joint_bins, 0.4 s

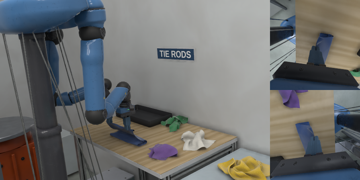R joints -31 -14 119 0 -105 -58, 307 -83 970, 0 0 -100, -100 2 0, 2. L joints -28 -16 120 0 -105 -63, 306 97 971, 0 0 -100, 100 -1 0, 2. Torso joints 845. Base. Camera -632 -1452 1544, 58 78 -22, 79 -61 -9

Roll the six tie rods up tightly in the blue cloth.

122 119 121 128 143 134 12 122 119 121 128 144 134 12 128 128 128 128
